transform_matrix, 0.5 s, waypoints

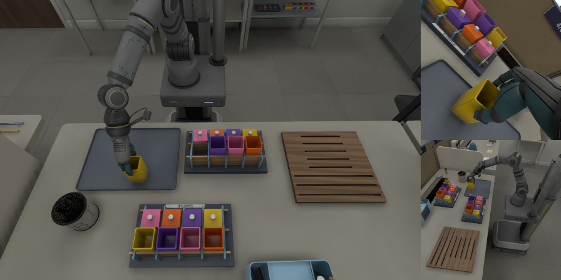R 548 -119 88, 0 0 -100, 100 1 0, 29, tips 13 10 104, 13 66 105, 6 36 59. Base. Camera 856 127 694, -55 -1 -83, 0 100 -1
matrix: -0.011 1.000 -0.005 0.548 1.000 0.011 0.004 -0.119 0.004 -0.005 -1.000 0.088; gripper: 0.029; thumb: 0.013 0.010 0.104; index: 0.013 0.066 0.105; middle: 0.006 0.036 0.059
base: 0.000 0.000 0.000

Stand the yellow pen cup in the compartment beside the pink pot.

matrix: -0.011 1.000 -0.005 0.526 0.999 0.011 0.048 -0.056 0.048 -0.005 -0.999 0.148; gripper: 0.014; thumb: 0.014 0.032 0.100; index: 0.015 0.045 0.100; middle: 0.006 0.036 0.055
